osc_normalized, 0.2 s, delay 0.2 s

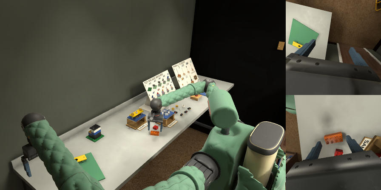R 608 -166 49, 0 0 -100, 87 49 0, 80. L 563 696 317, 0 0 -100, 0 100 0, 110. Base. Camera -234 1013 1009, 57 -70 -43, -77 -64 2

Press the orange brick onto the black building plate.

[0.001, -0.003, -0.088, 0.000, 0.000, 0.000, -0.45, 0.000, 0.000, 0.000, 0.000, 0.000, 0.000, -1.00, 0.000, 0.000, 0.000]
